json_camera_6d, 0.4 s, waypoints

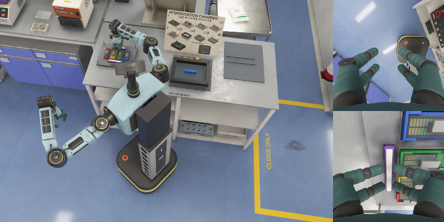R -362 -483 2114, -3 49 87, -13 86 -48, 12, tips 19 -14 109, 19 14 110, -19 14 110, -19 -14 109. L -646 61 1658, -3 48 87, 68 -63 37, 38, tips 19 27 131, 19 -27 131, -19 -27 131, -19 27 131. Base. Camera 1660, 3 -48 -88
{"right": {"position": [-0.362, -0.483, 2.114], "rotation": [0.991, 0.128, -0.037, -0.130, 0.865, -0.485], "gripper": 0.012, "thumb": [0.019, -0.014, 0.109], "index": [0.019, 0.014, 0.110], "middle": [-0.019, 0.014, 0.110], "ring": [-0.019, -0.014, 0.109]}, "left": {"position": [-0.646, 0.061, 1.658], "rotation": [-0.729, -0.608, 0.315, 0.684, -0.629, 0.369], "gripper": 0.038, "thumb": [0.019, 0.027, 0.131], "index": [0.019, -0.027, 0.131], "middle": [-0.019, -0.027, 0.131], "ring": [-0.019, 0.027, 0.131]}, "base": [0.000, 0.000, 0.000]}

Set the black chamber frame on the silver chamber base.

{"right": {"position": [-0.360, -0.521, 2.045], "rotation": [0.991, 0.127, -0.038, -0.130, 0.865, -0.485], "gripper": 0.012, "thumb": [0.019, -0.013, 0.110], "index": [0.019, 0.014, 0.109], "middle": [-0.019, 0.015, 0.110], "ring": [-0.019, -0.014, 0.109]}, "left": {"position": [-0.645, 0.061, 1.658], "rotation": [-0.729, -0.608, 0.314, 0.684, -0.629, 0.369], "gripper": 0.037, "thumb": [0.019, 0.027, 0.131], "index": [0.019, -0.027, 0.131], "middle": [-0.019, -0.027, 0.131], "ring": [-0.019, 0.028, 0.131]}, "base": [0.000, 0.000, 0.000]}
